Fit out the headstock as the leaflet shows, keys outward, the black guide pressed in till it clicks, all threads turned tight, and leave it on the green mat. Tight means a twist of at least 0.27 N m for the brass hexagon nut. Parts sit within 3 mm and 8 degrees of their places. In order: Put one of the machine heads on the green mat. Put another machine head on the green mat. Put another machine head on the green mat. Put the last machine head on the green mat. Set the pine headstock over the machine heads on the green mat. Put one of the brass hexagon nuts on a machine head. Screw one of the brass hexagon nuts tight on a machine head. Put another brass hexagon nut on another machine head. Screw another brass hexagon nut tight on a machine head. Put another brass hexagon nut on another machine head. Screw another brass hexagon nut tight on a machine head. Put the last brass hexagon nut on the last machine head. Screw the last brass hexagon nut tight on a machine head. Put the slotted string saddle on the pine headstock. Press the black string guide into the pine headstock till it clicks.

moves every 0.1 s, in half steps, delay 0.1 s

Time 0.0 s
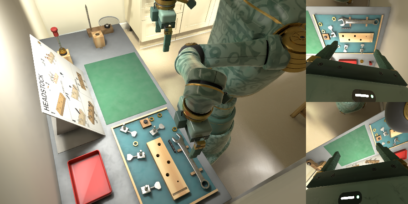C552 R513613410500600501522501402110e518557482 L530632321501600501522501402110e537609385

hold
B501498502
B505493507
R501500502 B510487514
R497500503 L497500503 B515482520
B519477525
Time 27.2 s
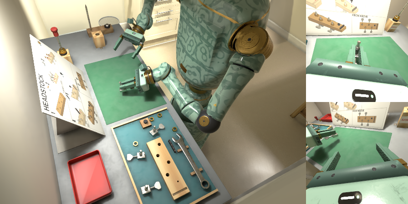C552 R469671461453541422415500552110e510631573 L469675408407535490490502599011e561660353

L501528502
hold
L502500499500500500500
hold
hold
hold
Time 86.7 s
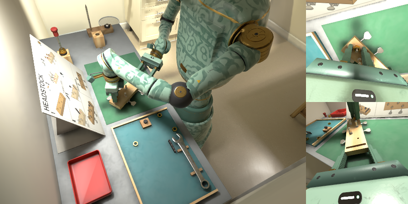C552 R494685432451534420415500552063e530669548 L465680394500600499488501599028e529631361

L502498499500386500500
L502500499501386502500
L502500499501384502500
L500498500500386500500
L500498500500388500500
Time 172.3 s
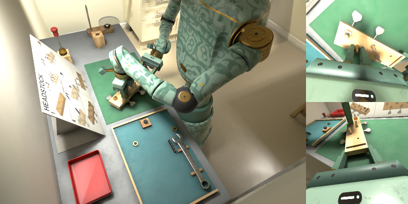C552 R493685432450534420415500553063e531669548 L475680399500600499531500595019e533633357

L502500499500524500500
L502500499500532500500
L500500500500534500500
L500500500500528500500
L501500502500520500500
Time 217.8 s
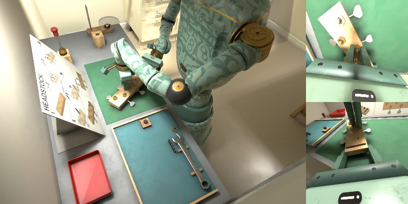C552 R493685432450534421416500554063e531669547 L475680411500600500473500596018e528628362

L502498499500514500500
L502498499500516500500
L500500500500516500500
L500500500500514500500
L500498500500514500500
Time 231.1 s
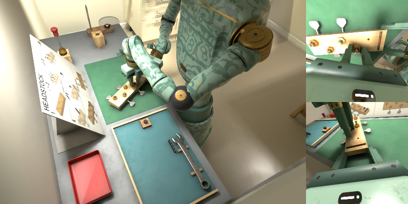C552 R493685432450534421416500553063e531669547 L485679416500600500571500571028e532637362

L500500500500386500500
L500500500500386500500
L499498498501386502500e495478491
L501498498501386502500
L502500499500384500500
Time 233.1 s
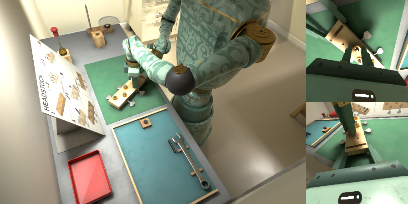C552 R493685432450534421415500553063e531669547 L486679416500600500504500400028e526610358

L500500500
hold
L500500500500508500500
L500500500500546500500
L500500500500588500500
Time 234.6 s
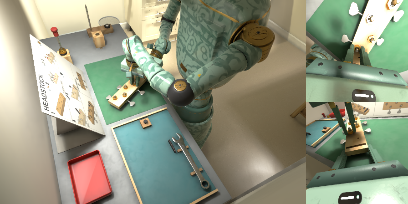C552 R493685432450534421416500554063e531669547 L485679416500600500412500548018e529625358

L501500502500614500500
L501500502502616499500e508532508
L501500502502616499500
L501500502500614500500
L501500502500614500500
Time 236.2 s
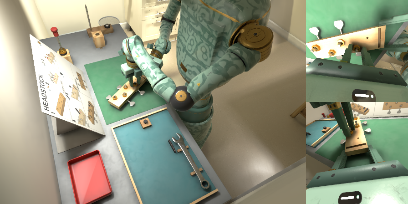C552 R493685432450534421416500554063e531669547 L486680416500600500585500553029e532638363

L500500500500390500500
L500498500500386500500
L500498500501384502500
L502500499501384502500e495478491
L501500498500386500500
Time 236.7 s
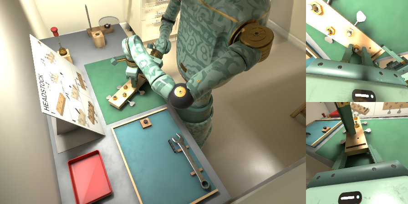C552 R493685432450534421416500553063e531669547 L485679417500600500516500599028e530632360

L499498498500386500500
L500498500500386500500
L502500501500386500500e495478495
L502500499500386500500
L500498500500386500500
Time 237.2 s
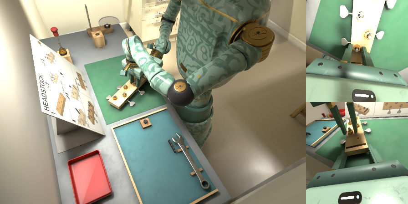C552 R493685432450534421416500553063e531669547 L486680417500600500416500555028e529625358

L500498500500386500500
L500498500498386501500e496478499
L500498500498386501500
L500500500501386502500
L500500500501386502500
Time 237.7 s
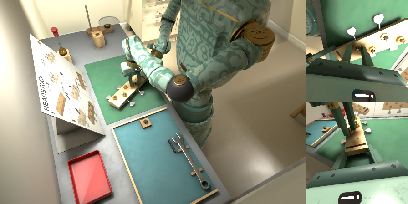C552 R493685432450534421416500553063e531669547 L485679417500600499411500455028e527619358

L502500499500386500500
L500498500500386500500
L500498500500392500500
L500498500500432500500
L502498499500474500472
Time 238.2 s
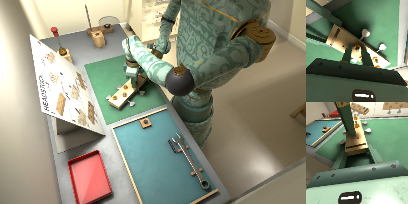C552 R493685432450534421416500554063e531669547 L485679417500600500493500400028e526611358

hold
hold
L500500500
L500500500500508500500
L501500502500548500500
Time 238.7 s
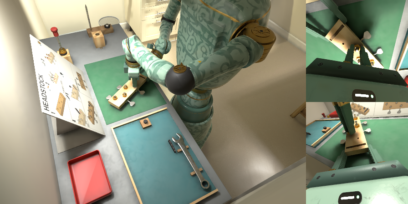C552 R493685432450534421416500554063e531669547 L485679416500600500504500400018e526610358

L501500502500590500500
L501500502500610500500e506534498
L501500502502614499500
L501500502502616499500
L501500502500616500500
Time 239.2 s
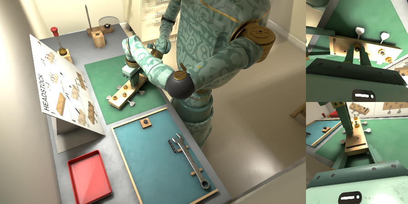C552 R493685432450534421416500553063e531669547 L485679416500600500435500424018e527616357

L501500502500616500500
L501500502499614498500
L501500502499616498500e505532505
L501500502502614499500
L501500502502614499500
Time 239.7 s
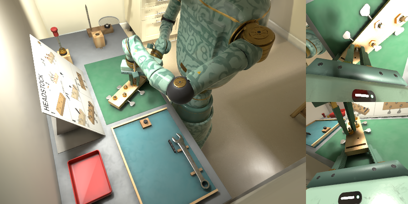C552 R493685432450534421416501554063e531669547 L485679416500600499400500508018e528623358

L501500502502614499500
L501500502500614500500
L501500502500614500500
L501500502499614498500e507530511
L501500502499616498500
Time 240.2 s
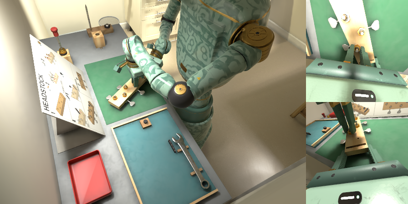C552 R493685432450534421416501554063e531669547 L485679416500600500466500594018e530629359

L501500502501614498500
L501500502502614499500
L501500502500614500500
L501500502500606500500e508528514
L501500502500566500500
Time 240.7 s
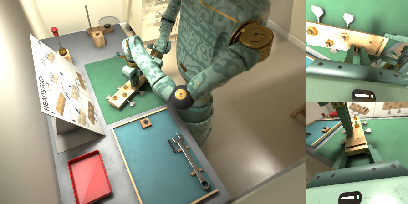C552 R493685432450534421416501554063e531669547 L485679416500600500557500582018e532636362

L501500502500526500500
hold
hold
L501500502500500500510
L501500502500492500500
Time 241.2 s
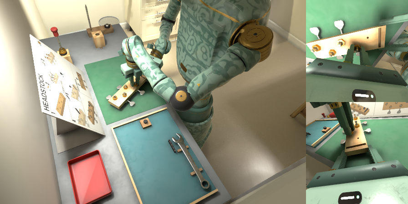C552 R493685432450534421416500554063e531669547 L485680416500600500585500553018e532639363

L501500502500452500500
L500500500500410500500
L500498500500388500500e493478489
L500498500501386502500
L502500499501384502500
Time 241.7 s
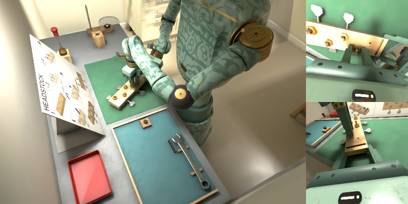C552 R493685432450534421416500553063e531669547 L485680417500600500546500589028e531635362

L502500499500386500500
L500498500500386500500
L500498500500386500500e494476493
L500498500500386500500
L502500499500384500500
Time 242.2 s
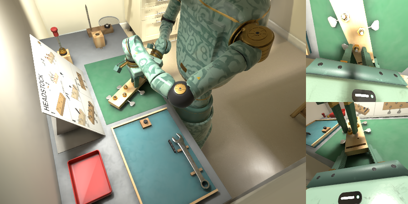C552 R493685432450534421415500553063e531669547 L485680417500600500446500584028e530628359

L500498500500386500500
L500498500500386500500e495478497
L500498500500388500500
L502500499500386500500
L499500498498386501500
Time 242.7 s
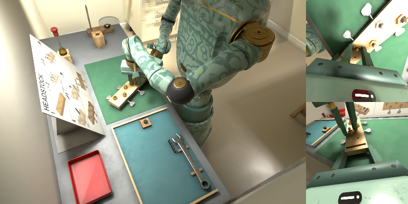C552 R493685432450534421415500553063e531669547 L486680417500600500400500506028e528622358

L500500500498386501500
L500498500501386502500e496478499
L500498500501386502500
L502498499500388500500
L500498500500394500500
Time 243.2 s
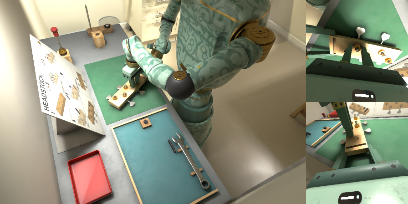C552 R493685432450534421416500553063e531669547 L485680417500600500455500411028e527615358

L500500500500432500500
L500500500500474500472
hold
hold
hold
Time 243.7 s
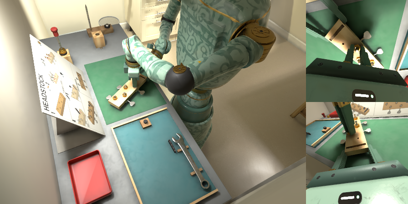C552 R493685432450534421416500554063e531669547 L485680416500600500504500400019e526610358

L501498502500508500500
L501498502500546500500
L501498502502588499500
L501500502502612499500
L501500502500616500500e508534498
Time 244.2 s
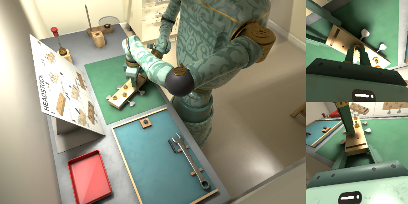C552 R493685432450534421416501554063e531669548 L485680416500600500482500402018e526613358

L501500502500616500500
L501500502502616499500
L501498502502618499500
L501498502500616500500
L501498502500614500500
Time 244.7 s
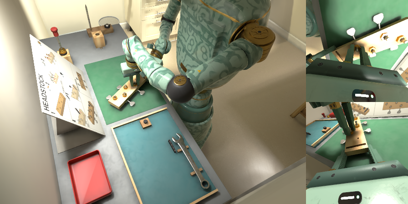C552 R493685432450534421416500554063e531669547 L485680416500600500403500476018e528620358

L501498502500616500500e507532504
L501500502500616500500
L501500502500614500500
L501498502499614498500
L501498502499616498500
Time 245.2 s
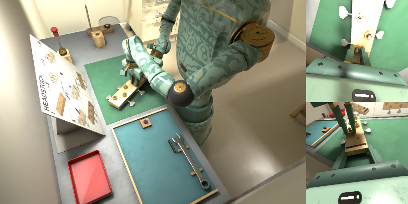C552 R493685432450534421416501554063e531669547 L485680416500600500431500572018e529627359

L501500502502614499500e508530508
L501500502502614499500
L501500502500614500500
L501498502500614500500e507528512
L501498502500614500500
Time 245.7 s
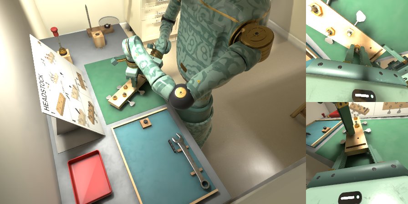C552 R493685432450534421416501554063e531669547 L485680416500600500518500598018e531634361

L501498502500606500500
L501498502500568500500
L501498502500526500500
hold
hold
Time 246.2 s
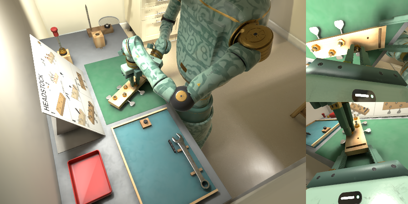C552 R493685432450534421416501554063e531669547 L485680416500600500585500553018e533638363

L501498502500500500510
L501498504499492498500
L501498504500452500500
L500500500500410500500e495484491
L501500498500390500500
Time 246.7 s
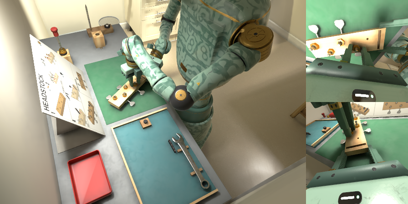C552 R493685432450534421416500554063e531669547 L485680417500600500577500564028e532637363

L502498499500386500500
L500498500501384502500e493476489
L500500500500386500500
L501500498500386500500
L499498498498386501500
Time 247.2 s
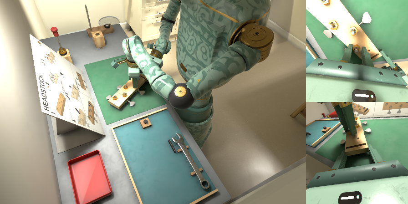C552 R493685432450534421416500554063e531669547 L486680417500600500484500599028e530631360

L500498500498386501500e495478495
L501498502500386500500
L502500499500386500500
L499498498501384502500
L500500500501384502500
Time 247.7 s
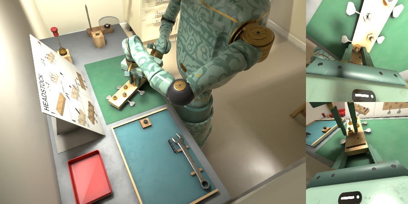C552 R493685432450534421416500554063e531669547 L486680417500600500407500536028e528624358

L500500500500386500500
L500498500500386500500e496478499
L500498500500386500500
L502498499500386500500
L502500499500386500500
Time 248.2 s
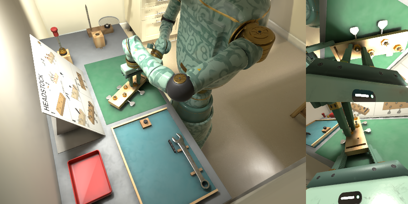C552 R493685432450534421416500554063e531669547 L485680417500600500422500437028e527617358

L502500499500386500500
L500498500500392500500
L500498500500432500500
L500498500500474500472
hold
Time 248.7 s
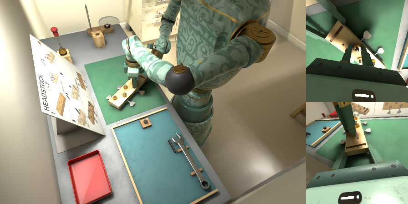C552 R493685432450534421416500554063e531669547 L486680417500600500499500400028e526610358

hold
hold
L501500502500510500500
L501500502500548500500
L501500502500588500500e507532496
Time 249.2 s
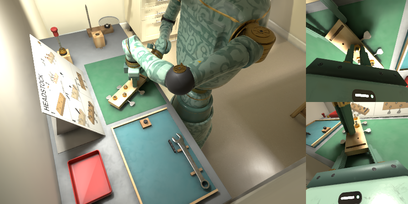C552 R493685432450534421416500554063e531669547 L486680417500600500502500400018e526610358

L501500502502610499500
L501500502502616499500
L501500502502616499500
L501500502500616500500
L501500502500616500500
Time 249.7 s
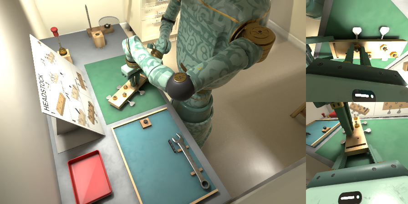C552 R493685432450534421416500554063e531669547 L485680416500600500421500438018e527618357

L501500502501616498500
L501500502501616498500
L501500504500614500500
L501500504500614500500e508532506
L501500502502614499500
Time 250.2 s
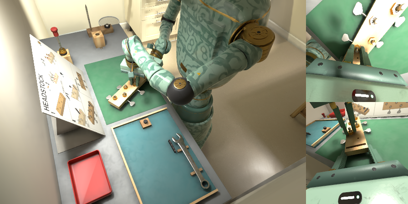C552 R493685432450534421416501554063e531669548 L485680416500600500404500528018e528624358

L501500502502614499500
L503500503502614499500
L503500503499614498500
L503500503499616498500e507530511
L502500501501614498500
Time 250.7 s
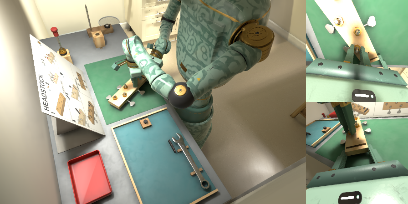C552 R493685432450534421416500554063e531669548 L485680416500600499486500599018e530630360

L501500502501616498500
L501500502501616498500
L501500502502606499500e507528512
L501500502500568500500
L501500502500526500500
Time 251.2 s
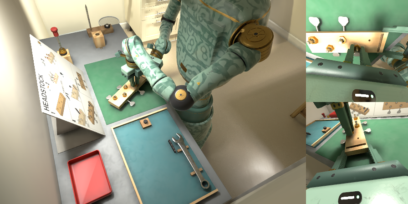C552 R493685432450534421416501554063e531669547 L485680416500600500578500563018e532638363

hold
hold
L502500501500500500510
L502500501502492499500
L502500501502452499500
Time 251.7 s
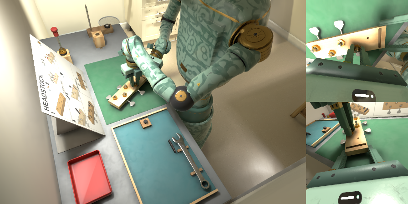C552 R493685432450534421416500554063e531669548 L485680416500600500585500553020e532639363

L500498500500410500500
L500498500498390501500e494476491
L500498500500384500500
L500500500501384502500
L499500498500386500500
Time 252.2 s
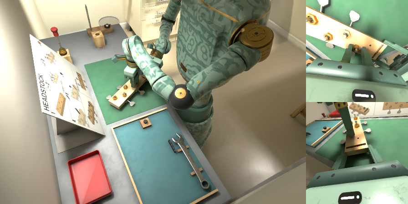C552 R493685432450534421416500553063e531669547 L486680417500600500526500597028e531634361

L500500500500386500500
L500498500500386500500e494478493
L502498499500384500500
L502498499500388500500
L500498500498388501500
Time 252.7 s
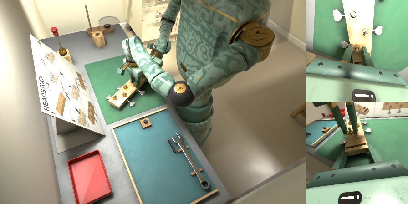C552 R493685432450534421416500554063e531669547 L486680417500600500436500577028e529627359

L500498500500386500500
L500500500500384500500e495480497
L500500500500386500500
L500500500500384500500
L500498500500386500500
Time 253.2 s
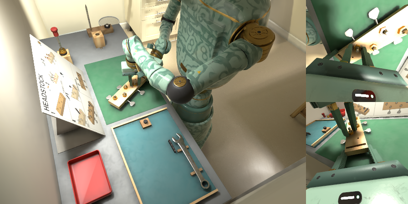C552 R493685432450534421416500554063e531669547 L486680417500600500401500484028e528620358

L502498499500386500500
L502498499500388500500
L500500500500386500500e496478501
L500498500500392500500
L499498498500432500500
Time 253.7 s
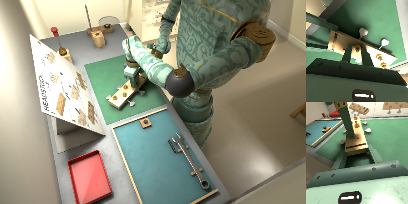C552 R493685432450534421416500553063e531669547 L486680417500600500474500403028e526613358

L501500498500476500472
L500500500
hold
hold
L500498500500508500500
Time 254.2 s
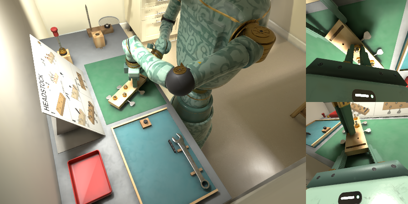C552 R493685432450534421416500554063e531669547 L486680417500600500504500400018e526611358

L501498502500546500500
L501498502500588500500
L501498502500610500500
L501500502502616499500
L501500502502616499500
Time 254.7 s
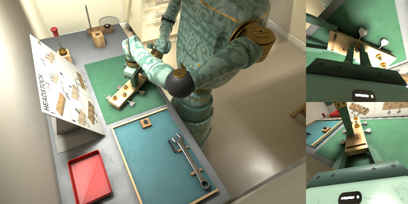C552 R493685432450534421416501554063e531669548 L486680416500600500454500411018e526614358

L501500502500616500500e506534500
L501500502500616500500
L501500504502616499500
L501498504502616499500
L501498504502616499500
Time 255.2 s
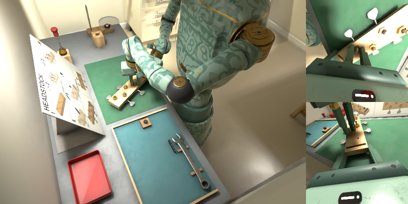C552 R493685432450534421416500554063e531669548 L485680416500600500401500486018e528622358

L501498504502616499500
L503498503500616500500e508530508
L503498503500614500500
L503500503501616498500
L503500503501616498500
